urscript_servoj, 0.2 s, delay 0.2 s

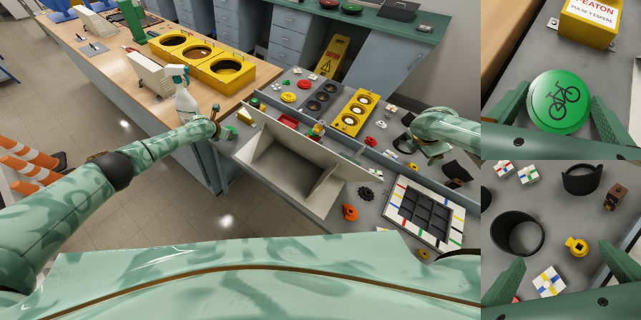R joints 58 73 -80 71 67 -79 -56, 413 -703 98, 5 -63 -77, -100 -8 0, 98. L joints 57 12 -76 57 56 -37 -155, 624 23 22, 55 -40 -73, -59 -81 0, 82. Torso joints 426. Base. Camera 108 -5 589, 53 -3 -85, -6 -100 0
servoj([1.0198, 1.2695, -1.3884, 1.2392, 1.1634, -1.3739, -0.9715]) # right
rq_move(28) # right
servoj([0.9910, 0.2156, -1.3308, 0.9863, 0.9751, -0.6478, -2.7125]) # left
rq_move(66) # left
set_torso([0.426])
set_base([0.000, 0.000, 0.0000])

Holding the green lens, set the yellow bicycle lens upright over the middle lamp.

servoj([0.9929, 0.2299, -1.3264, 1.0199, 0.9671, -0.6709, -2.6862]) # left
rq_move(89) # left
set_base([0.000, 0.000, -0.0003])
